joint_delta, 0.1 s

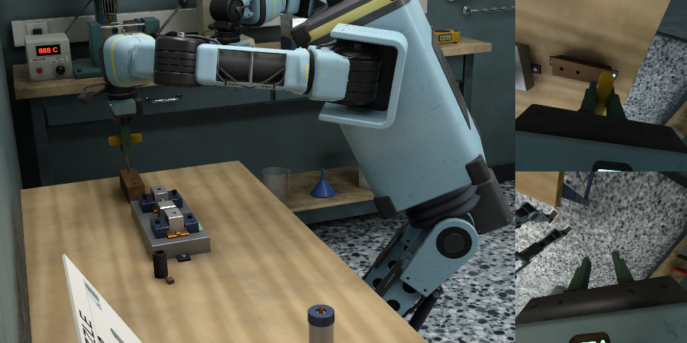R joints 136 55 -102 117 -77 90 -5, 441 -257 165, 0 -1 -100, 91 -42 0, 39. L joints 124 21 -103 72 -79 83 81, 599 128 99, 0 0 -100, 51 -86 0, 17. Torso joints 417. Base. Camera -73 1671 587, 21 -92 -32, -98 -21 -4

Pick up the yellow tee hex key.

L506500503500503507500483 B500500500
